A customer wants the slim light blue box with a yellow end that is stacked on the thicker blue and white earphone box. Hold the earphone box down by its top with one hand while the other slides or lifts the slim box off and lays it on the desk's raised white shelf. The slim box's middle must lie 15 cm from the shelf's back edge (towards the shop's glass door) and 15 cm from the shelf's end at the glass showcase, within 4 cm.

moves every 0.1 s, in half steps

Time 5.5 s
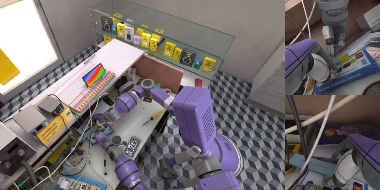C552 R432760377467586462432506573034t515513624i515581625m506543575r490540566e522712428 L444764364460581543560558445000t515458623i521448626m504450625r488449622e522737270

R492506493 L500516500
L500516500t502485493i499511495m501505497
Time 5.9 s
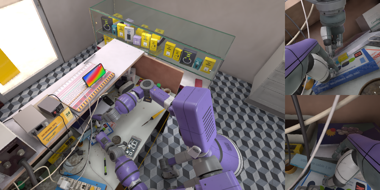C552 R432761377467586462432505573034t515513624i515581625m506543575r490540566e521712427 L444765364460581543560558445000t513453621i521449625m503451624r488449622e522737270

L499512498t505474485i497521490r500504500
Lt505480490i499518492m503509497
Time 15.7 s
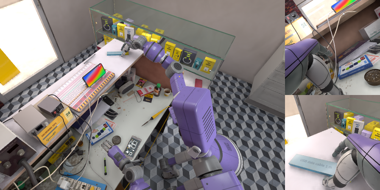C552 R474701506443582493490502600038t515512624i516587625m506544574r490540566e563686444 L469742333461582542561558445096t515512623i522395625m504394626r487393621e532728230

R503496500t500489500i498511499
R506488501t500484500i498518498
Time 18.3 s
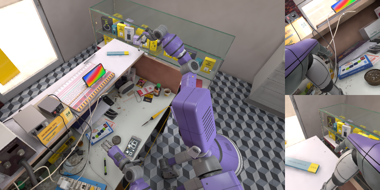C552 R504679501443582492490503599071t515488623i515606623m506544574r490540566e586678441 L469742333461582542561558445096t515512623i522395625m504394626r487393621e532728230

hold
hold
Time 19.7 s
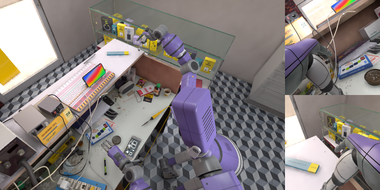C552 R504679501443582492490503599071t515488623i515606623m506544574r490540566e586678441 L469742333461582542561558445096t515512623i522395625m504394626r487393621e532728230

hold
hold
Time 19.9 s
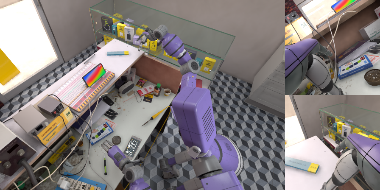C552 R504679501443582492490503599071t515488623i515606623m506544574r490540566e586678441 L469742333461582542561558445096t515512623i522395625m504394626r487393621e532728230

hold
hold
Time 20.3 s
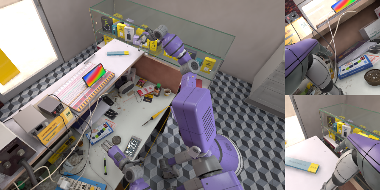C552 R504679501443582492490503599071t515488623i515606623m506544574r490540566e586678441 L469742333461582542561558445096t515512623i522395625m504394626r487393621e532728230

hold
hold
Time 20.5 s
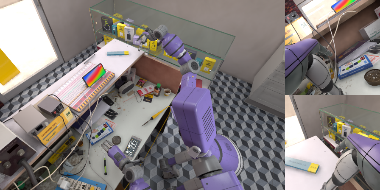C552 R504679501443582492490503599071t515488623i515606623m506544574r490540566e586678441 L469742333461582542561558445096t515512623i522395625m504394626r487393621e532728230

hold
hold
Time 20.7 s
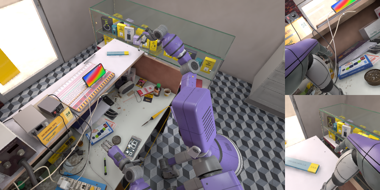C552 R504679501443582492490503599071t515488623i515606623m506544574r490540566e586678441 L469742333461582542561558445096t515512623i522395625m504394626r487393621e532728230

hold
hold
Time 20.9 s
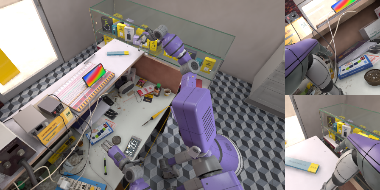C552 R504679501443582492490503599071t515488623i515606623m506544574r490540566e586678441 L469742333461582542561558445096t515512623i522395625m504394626r487393621e532728230

done
